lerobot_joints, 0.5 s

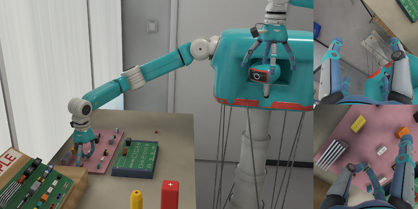R joints 9 64 -4 57 -116 84 59, 318 -704 886, -7 0 -100, -10 100 1, 4, tips 0 -8 124, 91 0 113, 0 10 124, -92 0 113. L joints 118 22 -69 81 -63 98 -2, 350 -56 1304, 0 0 -100, 0 -100 0, 126, tips 0 73 123, 73 0 123, 0 -73 123, -73 0 123. Torso joints 571. Base. Camera 1305 -225 1512, -92 -17 -35, -19 98 2
{"right_j1.pos": 9.5, "right_j2.pos": 63.9, "right_j3.pos": -4.0, "right_j4.pos": 57.1, "right_j5.pos": -116.3, "right_j6.pos": 84.5, "right_j7.pos": 59.5, "right_grip.pos": 3, "right_thumb_x.pos": 0.0, "right_thumb_y.pos": -7.9, "right_thumb_z.pos": 123.8, "right_index_x.pos": 91.3, "right_index_y.pos": 0.0, "right_index_z.pos": 112.9, "right_middle_x.pos": 0.0, "right_middle_y.pos": 9.6, "right_middle_z.pos": 124.1, "right_ring_x.pos": -91.6, "right_ring_y.pos": 0.0, "right_ring_z.pos": 112.6, "left_j1.pos": 117.8, "left_j2.pos": 21.8, "left_j3.pos": -68.7, "left_j4.pos": 80.6, "left_j5.pos": -63.0, "left_j6.pos": 98.1, "left_j7.pos": -2.4, "left_grip.pos": 100, "left_thumb_x.pos": 0.0, "left_thumb_y.pos": 72.7, "left_thumb_z.pos": 123.1, "left_index_x.pos": 72.8, "left_index_y.pos": 0.0, "left_index_z.pos": 123.1, "left_middle_x.pos": 0.0, "left_middle_y.pos": -72.8, "left_middle_z.pos": 123.1, "left_ring_x.pos": -72.8, "left_ring_y.pos": 0.0, "left_ring_z.pos": 123.1, "t1.pos": 570.7, "forward.pos": 0.0, "left.pos": 0.0, "turn_left.pos": 0.0}

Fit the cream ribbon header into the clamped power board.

{"right_j1.pos": -12.8, "right_j2.pos": 68.2, "right_j3.pos": 9.1, "right_j4.pos": 94.6, "right_j5.pos": -111.4, "right_j6.pos": 91.8, "right_j7.pos": 82.1, "right_grip.pos": 0, "right_thumb_x.pos": 0.0, "right_thumb_y.pos": -3.3, "right_thumb_z.pos": 121.0, "right_index_x.pos": 88.5, "right_index_y.pos": 0.0, "right_index_z.pos": 114.9, "right_middle_x.pos": 0.0, "right_middle_y.pos": 3.3, "right_middle_z.pos": 121.3, "right_ring_x.pos": -91.8, "right_ring_y.pos": 0.0, "right_ring_z.pos": 112.7, "left_j1.pos": 117.9, "left_j2.pos": 21.8, "left_j3.pos": -68.7, "left_j4.pos": 80.6, "left_j5.pos": -63.0, "left_j6.pos": 98.2, "left_j7.pos": -2.4, "left_grip.pos": 100, "left_thumb_x.pos": 0.0, "left_thumb_y.pos": 72.7, "left_thumb_z.pos": 123.1, "left_index_x.pos": 72.8, "left_index_y.pos": 0.0, "left_index_z.pos": 123.1, "left_middle_x.pos": 0.0, "left_middle_y.pos": -72.8, "left_middle_z.pos": 123.1, "left_ring_x.pos": -72.8, "left_ring_y.pos": 0.0, "left_ring_z.pos": 123.1, "t1.pos": 570.2, "forward.pos": 0.1, "left.pos": 0.0, "turn_left.pos": 0.0}
